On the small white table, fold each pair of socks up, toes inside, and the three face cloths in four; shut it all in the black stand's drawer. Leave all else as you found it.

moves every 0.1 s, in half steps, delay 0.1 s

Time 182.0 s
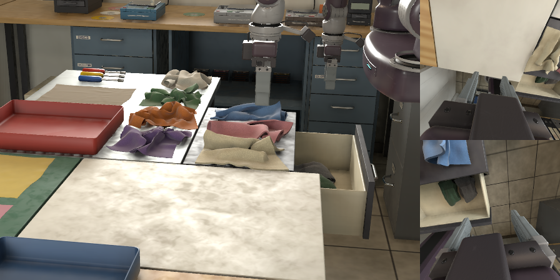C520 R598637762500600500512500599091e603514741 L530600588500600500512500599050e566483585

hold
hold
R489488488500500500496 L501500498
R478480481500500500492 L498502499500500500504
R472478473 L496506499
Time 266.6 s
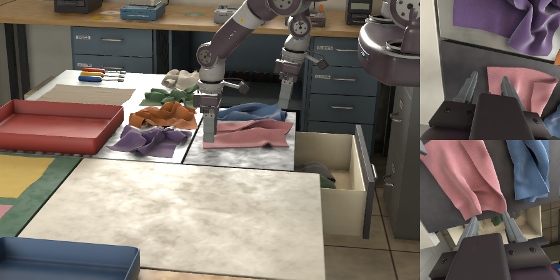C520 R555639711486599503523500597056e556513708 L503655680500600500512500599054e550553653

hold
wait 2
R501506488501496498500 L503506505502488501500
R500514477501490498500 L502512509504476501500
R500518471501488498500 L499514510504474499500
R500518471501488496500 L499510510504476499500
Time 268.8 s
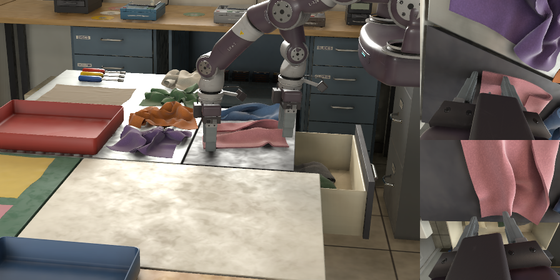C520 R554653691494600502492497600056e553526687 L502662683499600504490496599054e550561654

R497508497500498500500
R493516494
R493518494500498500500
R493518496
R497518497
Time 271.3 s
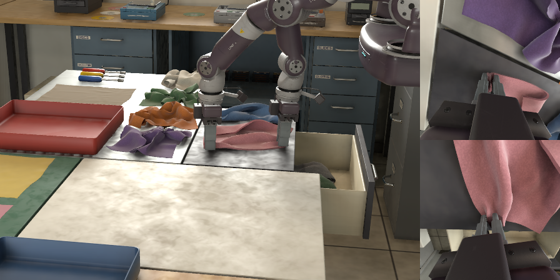C520 R552660687494600502490498599013e552534684 L503662678499600502489498599013e549559652

R504510495 L505506491498500499495
R502512499498500499500
hold
hold
hold
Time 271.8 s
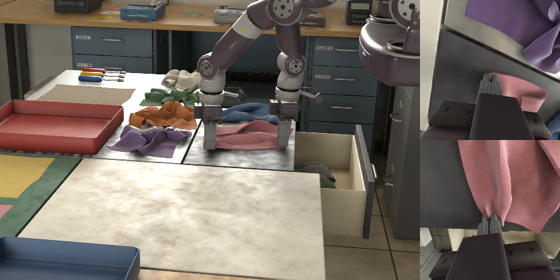C520 R552660686494600501490499599007e552534684 L502661678498600502489498599006e549558652

R502504499 L504502495
R502496499 L502492492
R502488499498498499500 L502484492497498497500
R502480499498496499500 L502478492
R501474498498496499500 L502472494498496499490
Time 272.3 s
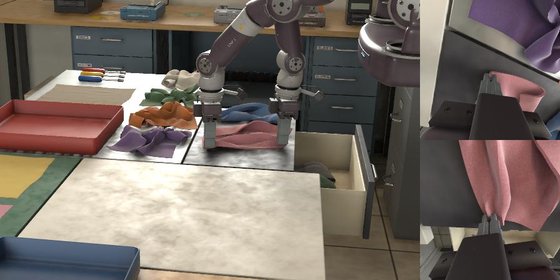C520 R552658686494600500489499599006e553532684 L502659677500600501488499599005e549557652

R501470498500496500500 L502468492500494500500
R500470500500494500500 L500466492500494500500
R498468499500492500500 L501466490500494500500
R496466499500492500500 L501466490500492500500
R496464501501490498500 L501464488500490500500
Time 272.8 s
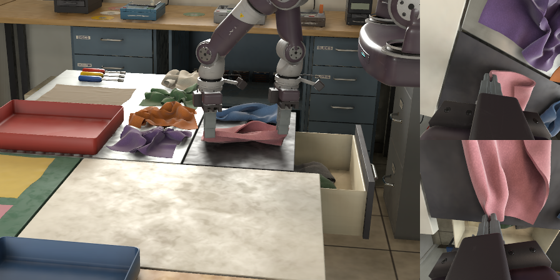C520 R552651686494600499483500599006e555525685 L502651675499600501484499599004e549549651

R496462501501488498500 L501462484498488499500
R496462501501486498500 L502460480498486499500
R496460501500484500500 L500458479500484500500
R495458503500484500500 L500456477501482498500
R493454502501482498500 L501454475501480498500
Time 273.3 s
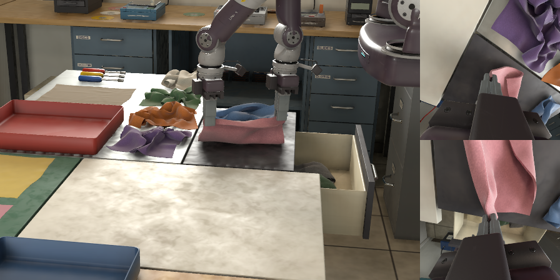C520 R550640686495600499472500596006e558515688 L502641670499600501472499596004e550539648

R491452503501480498500 L501452475500480500500
R491450503501480498500 L502450473498478499500
R493454504501480498500 L502452473498480499500
R495470503500486500500 L501468484500486500500
L502488492
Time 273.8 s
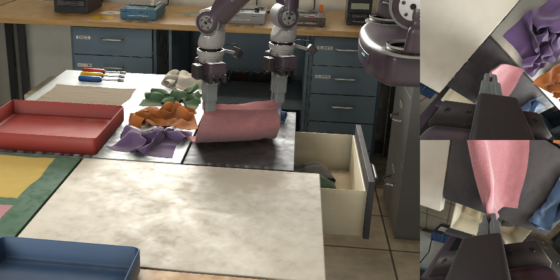C520 R547628687496600499456500590006e564504691 L502629664499600500456499590004e551528643

hold
hold
hold
hold
R504498499 L503498503
hold
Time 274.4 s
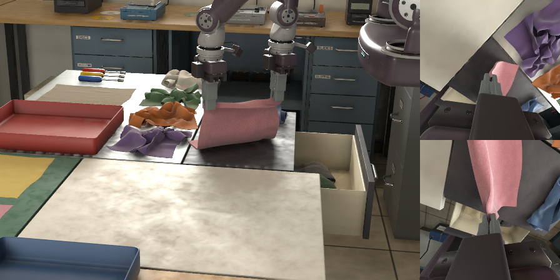C520 R547628687496600499455500589006e564503692 L502629663499600500455499589004e552527643

R504500499
hold
hold
hold
R499478504501494498500 L502476492500494500500
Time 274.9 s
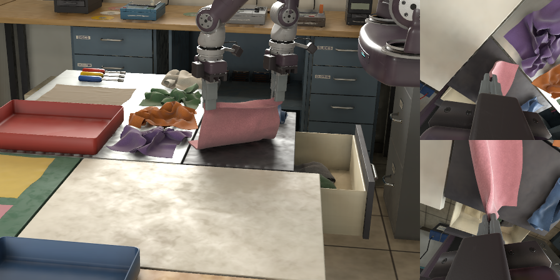C520 R548628687496600499455500589006e565503692 L502629664499600500455499589004e552527643

R493456508501490498500 L500456485500488500500
R493448510500488500500 L501446484500486500500
R492450512500486500500 L502448486500486500500
R488452511501484498500 L502452486498484499500
R485456510501484498500 L500456485498484499500
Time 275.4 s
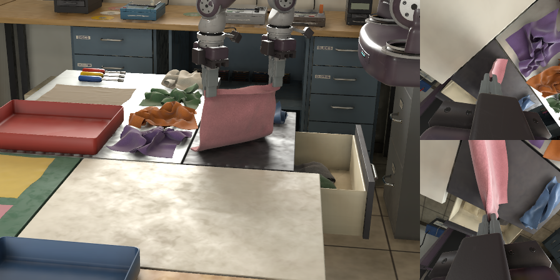C520 R545617690497600498446500584006e570496695 L502618661499600501446499584004e554520640

R484460512501482498500 L501458484501482498500
R484462512502482499500 L502460486500482500500
R482466511502482501500 L504466487500480500500
R482472511500482500500 L504470487500480500500
R480476513500480500500 L503474488500480500500
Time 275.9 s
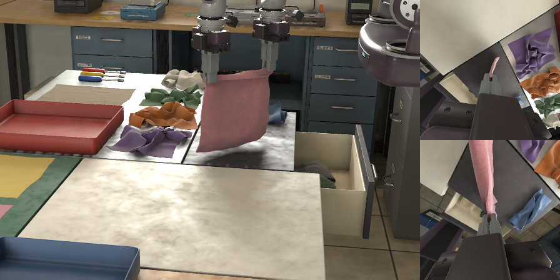C520 R541608693498600499433500575006e575490699 L502608657499600500433499574004e557513637

R480478513501480498500 L503480488498480499500
R478484510502478499500 L505484489500478500500
R478486512502478501500 L505486489500476500500
R476488512502476501500 L507488490500476500500
R471488512500476500500 L509486490500476500500
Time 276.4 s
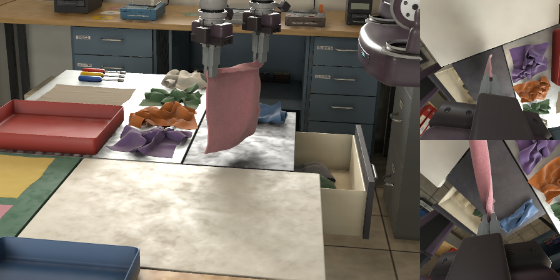C520 R534603696499600499420500561006e575489702 L502604654499600500420499560004e558509635

R469490514500474500500 L511488491501474498500
R469490514502474501500 L509490490501472498500
R465490513502472501500 L509490490500472500500
R463492512500470500500 L513492491500470500500
R463494514500470500500 L515492492500470500500
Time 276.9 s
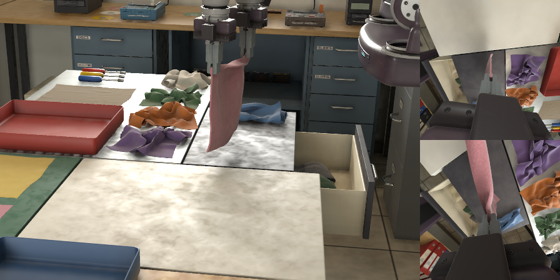C520 R525601699500600499408500539006e572491704 L504602652499600500408499539004e560506634

R463494514502470501500 L514494494500470500500
R459494513502468501500 L515496492498468499500
R461496513500470500500 L512496493498468499500
R474498509499482502500 L509498497500480500500
hold
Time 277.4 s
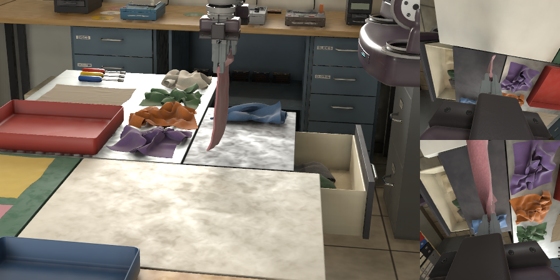C520 R515600703501600500401501513006e567496705 L507601650500600500401500513004e563504633

hold
R504498499
hold
L502498499
B500501500
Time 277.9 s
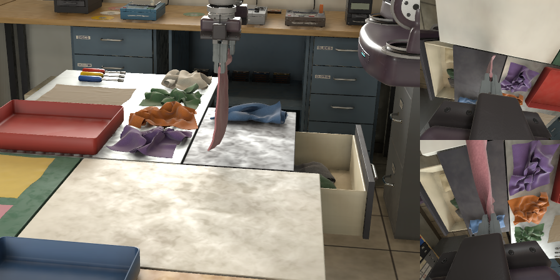C520 R514600703500600500401500513006e567497706 L508601650499600500401499512004e563504633

B500506500
B500515500
B500526500
B500536500
B501545500
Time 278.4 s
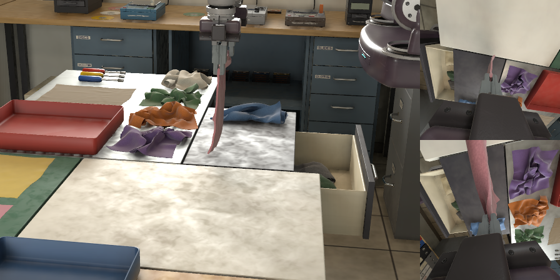C520 R513600696500600499401500513006e566497700 L507601643499600500401499512004e562504627

B501553500
B501560500
B500564500
B500568500
B500571500
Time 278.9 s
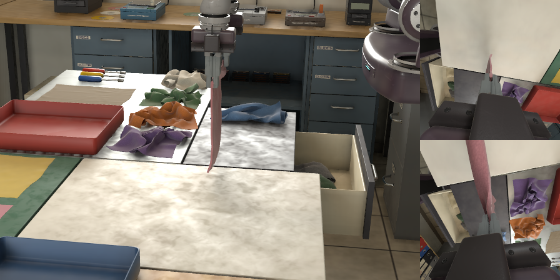C520 R509600666500600500401500513006e562497672 L503601613499600500401499512004e558504599

B501571500
B501569500
B501566500
B500561500
B500555500
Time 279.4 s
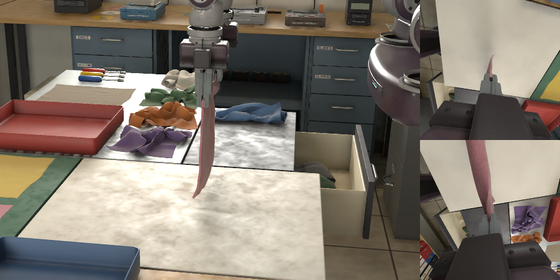C520 R504600629500600500401500513006e557497636 L498601576500600500401499512004e554504563

B500548500
B501539500
B501529500
B500519500
hold
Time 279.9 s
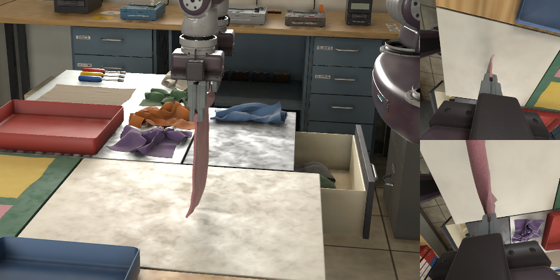C520 R502600608500600500401500513006e554497613 L495601555500600500401499512004e551504540

hold
hold
hold
hold
hold
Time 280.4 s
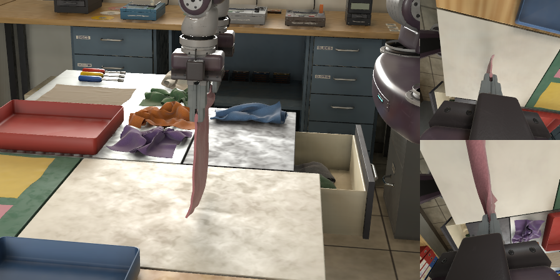C520 R502600608500600500401500513006e554497611 L495601555499600500401499512004e551504538

hold
hold
hold
hold
hold
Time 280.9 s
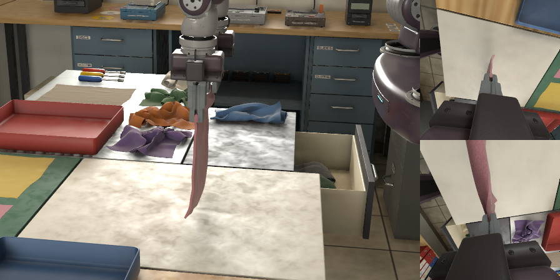C520 R502600608500600500401500513006e554497611 L495601555499600500401499512004e551504538

hold
hold
hold
hold
hold
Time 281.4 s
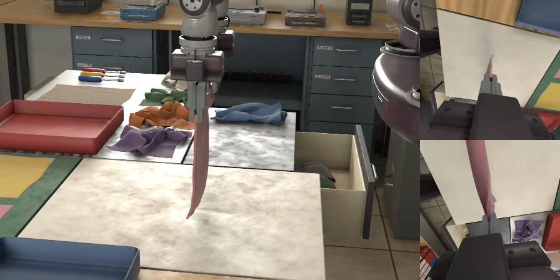C520 R502600608500600500401500513006e554497611 L495601555499600500401499512004e550504538

hold
hold
hold
hold
R487502502 L487502502
R472508504 L470506504
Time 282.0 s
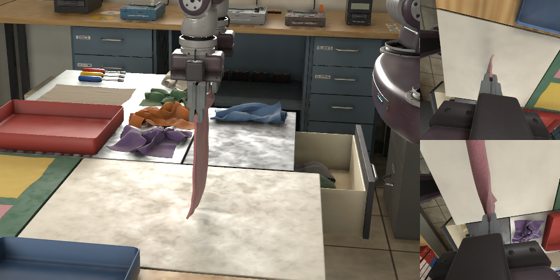C520 R502600608500600500401500513006e554497611 L495601555499600500401499512004e550504538

R465512504e485520502 L465510504e467520507
R470514504 L470512504
R480514503 L480514503
R491514502500498500500 L491514502
R499516502 L500514500
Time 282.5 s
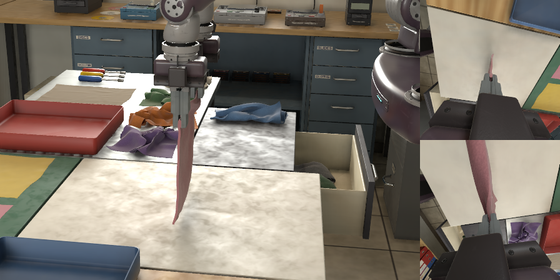C520 R494604609500600500401500513006e549503611 L487604556500600500401500512004e544508539

R506520502 L504518499
R509522498 L508522500
R511524499 L511524499
R513524498 L513524498
R517524499 L516524496
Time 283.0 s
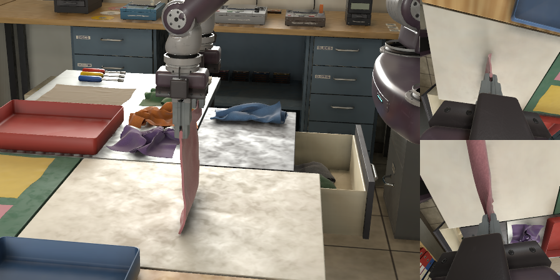C520 R495610609500600500401500512006e547506611 L488610556500600500401500512004e543511539

R521524498 L522526496
R526524497 L526524497
R533524495 L532524497
R541524495 L541524495
R547524495 L546524493
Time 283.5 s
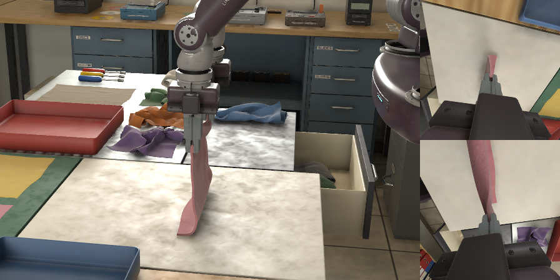C520 R501617608500600500401500512006e547507610 L495617555499600500401499512004e544512540

R549524496 L548524493
R549524496 L550526494
R549526496 L550528494
R547528495 L548528493
R550530494 L548528493
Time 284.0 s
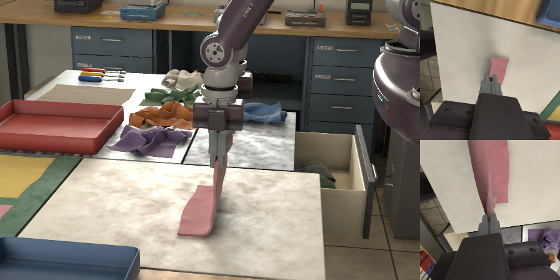C520 R514624607500600500401500512006e547506609 L507625554499600500401499513004e547511540

R552530494 L550530492
R554530495 L552532492
R554530495 L552530492
R552528494 L552530492
R547528495 L548528493
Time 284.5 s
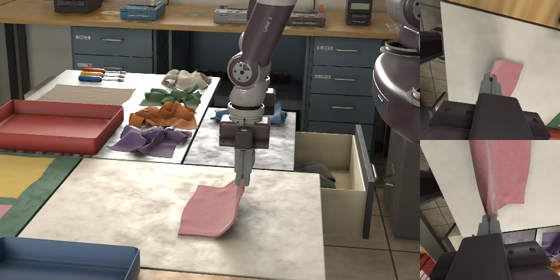C520 R527632605500600500401500512006e547508607 L520633552499600500401499513004e550513541

R543526496 L542526493498498499500
R537522496 L537522494
R534520498 L533520495
R530518496 L530516496
R530516496500500500500 L530516496
